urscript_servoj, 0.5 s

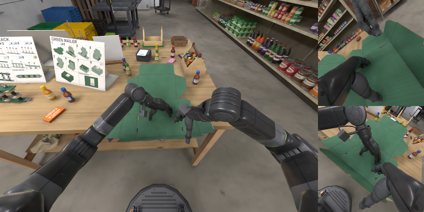R joints 51 40 -46 135 58 -97 63, 343 -94 954, -24 18 -95, 94 27 -19, 96, tips 15 -12 123, 21 101 126, 4 106 125, -13 107 122, -28 104 102. L joints 46 15 -42 90 59 -79 -31, 479 -7 855, 2 -1 -100, -23 97 -2, 96, tips 15 9 123, 21 -106 124, 4 -109 125, -13 -107 122, -28 -105 102. Torso joints 291. Base. Head 0 46. Camera 91 -1 1380, 67 0 -75, 0 -100 0
servoj([0.8850, 0.7032, -0.8083, 2.3559, 1.0056, -1.6943, 1.0953]) # right
rq_move(0) # right
set_thumb([0.015, -0.012, 0.123]) # right
set_index([0.021, 0.101, 0.126]) # right
set_middle([0.004, 0.106, 0.125]) # right
set_ring([-0.013, 0.107, 0.122]) # right
set_little([-0.028, 0.104, 0.102]) # right
servoj([0.7982, 0.2550, -0.7368, 1.5647, 1.0305, -1.3813, -0.5344]) # left
rq_move(0) # left
set_thumb([0.015, 0.009, 0.123]) # left
set_index([0.021, -0.106, 0.124]) # left
set_middle([0.004, -0.109, 0.125]) # left
set_ring([-0.013, -0.107, 0.122]) # left
set_little([-0.028, -0.105, 0.102]) # left
set_torso([0.291])
set_base([0.000, 0.000, 0.0000])
set_head([-0.0002, 0.8006])

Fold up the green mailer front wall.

servoj([0.7687, 0.7323, -1.0521, 2.4109, 0.5445, -1.5317, 0.9094]) # right
set_index([0.021, 0.105, 0.124]) # right
servoj([0.8029, 0.2517, -0.7556, 1.5430, 1.0214, -1.4069, -0.5302]) # left
rq_move(28) # left
set_thumb([0.015, 0.008, 0.123]) # left
set_index([0.022, -0.107, 0.124]) # left
set_middle([0.006, -0.088, 0.127]) # left
set_little([-0.028, -0.104, 0.102]) # left
